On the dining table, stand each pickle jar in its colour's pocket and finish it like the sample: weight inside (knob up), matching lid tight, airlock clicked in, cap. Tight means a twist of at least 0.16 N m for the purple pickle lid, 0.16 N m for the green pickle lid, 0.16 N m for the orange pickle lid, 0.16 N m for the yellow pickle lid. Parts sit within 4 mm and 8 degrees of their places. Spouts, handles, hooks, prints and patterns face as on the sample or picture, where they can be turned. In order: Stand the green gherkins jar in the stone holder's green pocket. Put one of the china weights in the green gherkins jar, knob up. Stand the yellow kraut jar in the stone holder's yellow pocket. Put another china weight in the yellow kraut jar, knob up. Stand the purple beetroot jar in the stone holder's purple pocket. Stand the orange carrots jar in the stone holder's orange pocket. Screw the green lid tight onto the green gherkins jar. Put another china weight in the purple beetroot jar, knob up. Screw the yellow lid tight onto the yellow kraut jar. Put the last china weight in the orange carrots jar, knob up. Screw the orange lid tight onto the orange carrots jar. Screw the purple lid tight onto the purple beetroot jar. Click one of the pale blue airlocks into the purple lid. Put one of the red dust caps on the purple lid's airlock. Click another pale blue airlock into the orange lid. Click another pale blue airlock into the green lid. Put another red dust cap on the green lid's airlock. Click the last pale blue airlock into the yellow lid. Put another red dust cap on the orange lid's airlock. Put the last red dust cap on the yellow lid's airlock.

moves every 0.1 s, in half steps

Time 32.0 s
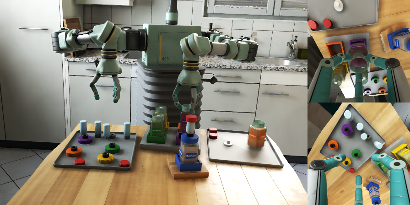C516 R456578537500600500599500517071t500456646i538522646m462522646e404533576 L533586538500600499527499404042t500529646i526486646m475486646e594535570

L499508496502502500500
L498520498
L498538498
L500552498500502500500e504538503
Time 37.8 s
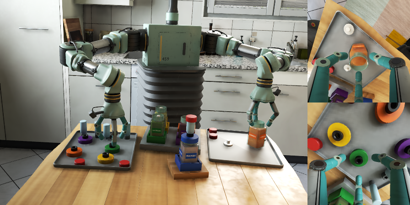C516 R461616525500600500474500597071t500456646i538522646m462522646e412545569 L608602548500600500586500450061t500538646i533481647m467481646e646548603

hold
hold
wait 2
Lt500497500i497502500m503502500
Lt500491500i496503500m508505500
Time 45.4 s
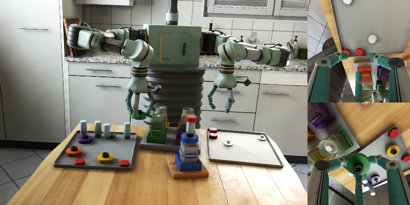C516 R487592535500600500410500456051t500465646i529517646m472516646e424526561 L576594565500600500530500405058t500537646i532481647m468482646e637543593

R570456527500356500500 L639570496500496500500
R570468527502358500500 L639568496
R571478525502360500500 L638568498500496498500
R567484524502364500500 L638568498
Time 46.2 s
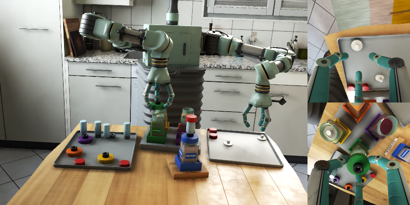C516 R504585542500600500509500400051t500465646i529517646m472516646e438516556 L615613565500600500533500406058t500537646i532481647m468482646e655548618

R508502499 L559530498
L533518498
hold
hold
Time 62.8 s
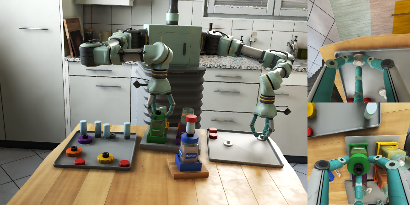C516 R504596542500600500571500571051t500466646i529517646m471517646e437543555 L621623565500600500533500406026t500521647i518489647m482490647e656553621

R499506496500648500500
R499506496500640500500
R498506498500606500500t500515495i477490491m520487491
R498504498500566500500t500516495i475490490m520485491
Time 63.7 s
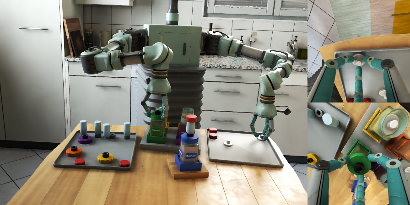C516 R504596542500600500600500496051t500467646i533514646m476521645e438550556 L621623565500600500533500406026t500521647i518489647m482490647e656553621

hold
Rt500508498i486496497m508491497 Lt500494500i495503500m504502500
Rt500500501i500499500m501500500
Rt500498500i501500500m499501500 Lt500494500i495503500m504503500
Rt500497500i502502500m498500500 Lt500495500i495503500m504503500
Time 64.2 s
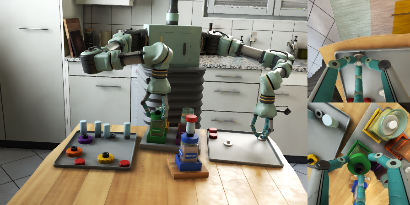C516 R504596542500600500600500495056t500465646i534514646m474524646e438550556 L621623565500600500533500406015t500515647i513492647m486492647e656553621

Rt500497499i503502500m497500500 Lt500498500i499501500m502501500
Rt500493500i505505500m492501500 Lt500493497i491506495m508505496
Ri503505500m490501500 Lt500488494i485509491m514508492
R501504496t500495501i502505501m491499501 Lt500488493i485509490m515508491
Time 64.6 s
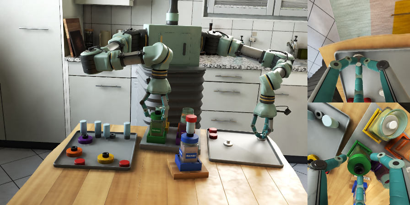C516 R504596542500600500600500495066t500459646i538518646m467524646e438550556 L620623565500600500533500406009t500512646i511494646m488494646e656553621

Ri500504501 Lt500489494i486508492
Rm498498501 Lm513507492
R501496496 L499496496t500488494i485509491m515509491
R499484496 L493482495i484509490m516509490
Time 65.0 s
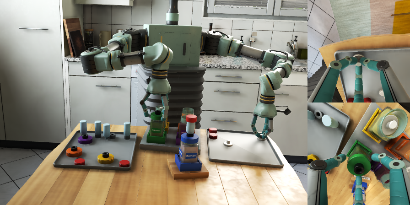C516 R504596542500600500600500495071t500457647i538522647m462522647e438550556 L620623565500600500533500406008t500512646i510494646m488494646e656553621

R494462491500492500500 L471464489t500487493
R483436483500478500500 L441450479
R463432467502452500500 L406442467
R438450446502420500500 L379442458
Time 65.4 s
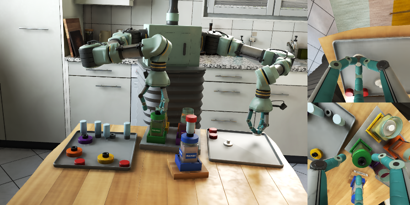C516 R502587540500600500600500507071t500457647i538522647m462522647e437544555 L612616563500600500533500406008t500511646i510494646m488494646e654551617

R419488431502394500500 L364442454
R408528421502378500500 L356444452
R405556418500372500500 L354444452500498500500
R403574416500372500500 L356444452
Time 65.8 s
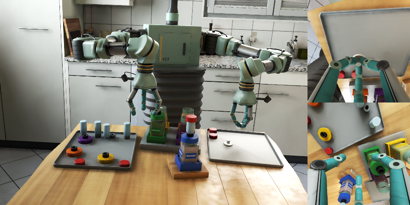C516 R489590529500600500579500562071t500457647i538522647m462522647e429538558 L591607556500600500534500406008t500511646i510494646m488494646e645549602

R405580416500372500500 L356444452
R405584416500372500500 L356446454
R405584418500370500500 L354446454
R405586418500370500500 L354446454
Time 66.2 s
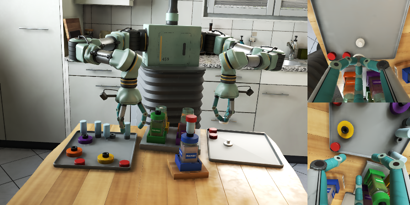C516 R475602517500600501526499597071t500457647i538522647m462522647e425539560 L570599550500600500534499406008t500511646i510494646m488494646e631546587

R407584419498374500500 L354444452
R410580421498378500500 L356446452
R421570431498394500500 L358448453
R438556446500416502500 L360454455
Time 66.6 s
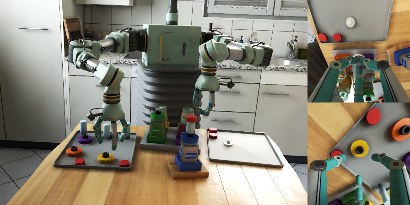C516 R462613507500600500467500594071t500457647i538522647m462522647e425542561 L549590543501600500534500406008t500511646i510494646m488494646e612540576

R460538462500444502500 L375464460
R480522476500468502500 L400476466500500502500
L433486476
hold
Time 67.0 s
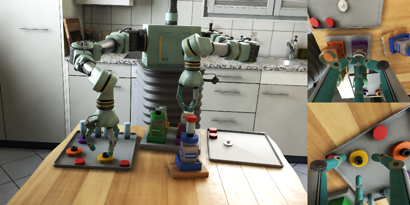C516 R458616504500600500450500587071t500457647i538522647m462522647e426543560 L534586539500600500534500406008t500511646i510494646m488494646e596536570

hold
hold
hold
hold
R501510496 L501514496
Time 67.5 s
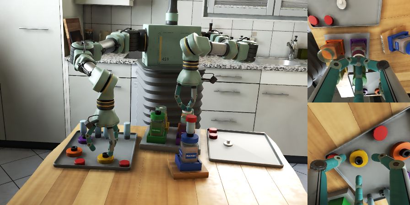C516 R458616503500600500450500587071t500457647i538522647m462522647e426543560 L533586538500600500534500406008t500511646i510494646m488494646e594536570

R501520496 L503524496e502518500
R503538496 L503540496e508528503
R503550494 L503548496
R503552494 L502550498
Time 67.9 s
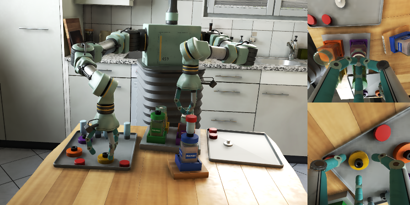C516 R458621504500600500450500587071t500457647i538522647m462522647e427545560 L533591538500600500534500406008t500511646i510494646m488494646e594539570

R503544496 L503544496
R503530494 L502530498
hold
hold
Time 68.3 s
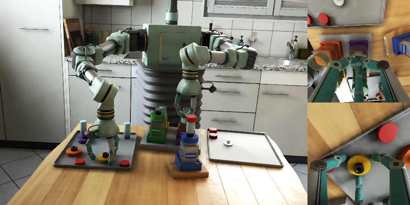C516 R458625504500600500450500587071t500457647i538522647m462522647e428548560 L533595538500600500534500406008t500511646i510494646m488494646e594543570

hold
hold
Rt500509500i492496500m507495500 L501502496t500494497i492505496m508505496
Rt500504499i494497499m505497499 L501496496t500499500i500500501m501500500
Rt500517496i479488494m521488494 L503484496t500501500i501499500m499499500
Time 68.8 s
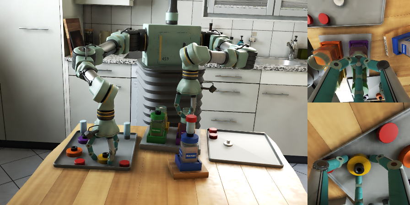C516 R458625504500600500450500587059t500462646i532519646m467519646e428549560 L533594538500600500534500406010t500513646i511493647m488493646e594543570

R501502496t500505500i496497500m505498500 L511472498500496500500t500503500i502499500m498498500
Rt500500501i500500501m500500501 L538464505500486500500t500504499i503498499m497498499
R501502496t500512497i484491495m516491495 L569466512500474500500t500507500i506497500m495497500
Rt500524491i469482484m530482485 L600494518502462500500
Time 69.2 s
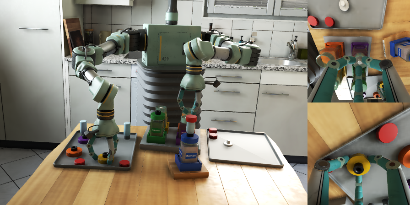C516 R458625504500600500450500587053t500465646i530517647m470517646e428548560 L536590539500600499539499408018t500517646i514492646m485491646e598540571

R503502496500498500500t500526489i467481481m532481482 L620526521502456500500
R506492501500494500500t500522491i471484485m528484486 L626560522502454500500
R513476508500482500500t500519493i475486489m525487489 L624582524500454500500
R527454529500458500500t500518494i477487490m523488490 L620592521500454500500
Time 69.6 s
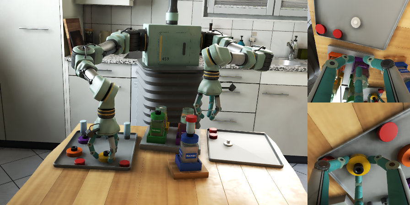C516 R458624504500600500448500585051t500466646i529517646m471516646e427548560 L554595542500600500558500419025t500521646i518490647m482490646e613545577

R544434552500432500500t500517494 L618598523500456500500e597574570
R560420574502408500500t500516495i478488491m522488491 L614596520500456500500e591568573
R570414587502392500500m521488491e449436525 L608592521500460500500e581560571
R577410595502384500500 L589576516500466500500e563546560
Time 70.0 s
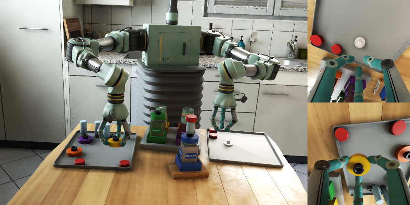C516 R467612515500600499415500553051t500466646i529517646m471516646e422540562 L572610546500600499577500436025t500521646i518490647m482490646e626555587

R578410599502380500500i479488491 L565558511500476500500
R578410599502378500500t500516495m521489492 L540536505
R578410599502376500500
R578412601502376500500
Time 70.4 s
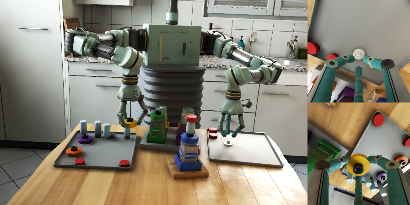C516 R477600528500600499400500502051t500466646i529516646m471516646e420531563 L579616548500600499581500442025t500521646i518490647m482490646e631560592

R580416601502374500500
R583432606502370500500
R586450611502364500500t500515495i480489492m520490492
R590468613502360500500
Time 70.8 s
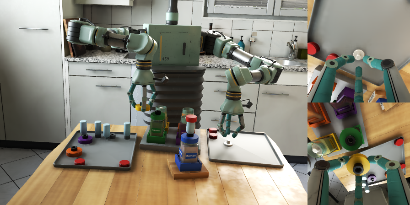C516 R491587546500600499425499434051t500466646i529517646m471517646e424522562 L579616548500600499582500442025t500521646i518490647m482490646e631560592

R589482615502358500500
R588492613502362500500
R581496606502370500500
R568500587502392500500
